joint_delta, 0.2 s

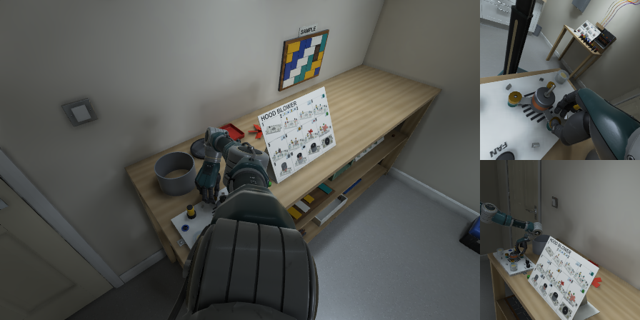R joints 5 62 5 26 92 -101 -137, 225 -615 936, -5 6 -100, 23 97 5, 14, tips 21 38 120, 24 67 125, 6 68 125, -10 40 66, -21 39 60. Torso joints 902. Base. Head -83 43. Camera 60 -82 1629, 9 -73 -68, -99 -12 0

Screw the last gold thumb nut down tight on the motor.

R544492473455476498468531t488468505i500500500m500500500r500500499l500500500 B500500500 E500500
